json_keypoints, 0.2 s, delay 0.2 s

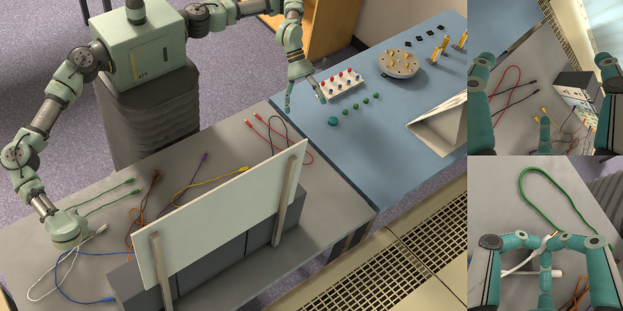R 377 -455 872, -53 22 -82, -6 96 29, 10, tips 0 -15 132, 9 5 131, -11 8 133. L 509 380 1100, 73 -9 -67, 67 -7 74, 142, tips 0 82 147, 71 -41 147, -71 -41 147. Base. Camera 1300 -538 2317, -49 37 -79, 57 82 3
{"right": {"points": [441.1, -481.4, 970.2, 377.9, -469.6, 867.8, 376.2, -441.1, 876.5], "thumb": [0.0, -14.6, 132.2], "index": [9.3, 5.1, 130.8], "middle": [-11.2, 7.6, 132.6]}, "left": {"points": [420.7, 390.3, 1180.5, 563.1, 374.5, 1159.5, 454.3, 385.1, 1039.7], "thumb": [0.0, 82.0, 146.6], "index": [71.1, -41.0, 146.5], "middle": [-71.1, -41.0, 146.5]}, "base": [0.0, 0.0, 0.000]}

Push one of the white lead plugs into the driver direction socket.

{"right": {"points": [441.2, -481.4, 981.0, 377.8, -465.4, 879.9, 377.0, -446.2, 885.4], "thumb": [0.0, -11.6, 130.7], "index": [9.1, 5.1, 131.2], "middle": [-7.2, 2.7, 129.0]}, "left": {"points": [421.0, 390.0, 1180.3, 563.4, 374.3, 1159.3, 454.6, 384.9, 1039.6]}, "base": [0.1, 0.0, 0.000]}
